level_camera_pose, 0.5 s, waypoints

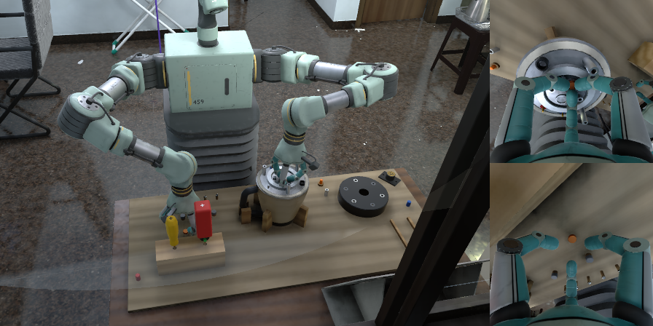R -156 999 873, 0 100 0, -58 0 82, 43, tips 0 -29 133, 26 15 132, -25 15 132. L 142 871 941, -8 99 -7, -34 -9 -94, 9, tips 0 14 132, 11 -5 132, -11 -5 132. Base. Camera 1046, 2 65 76, 100 -3 0
R461750468500600500442500582043t500500500i500500500m500500500 L535718485492599493466491406009t500500500i500500500m500500500 B500500500

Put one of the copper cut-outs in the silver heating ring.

R461758468500600500442500582011t500517500i485491500m515491500 L535718485492599493466491406015t500503500i503498500m497498500
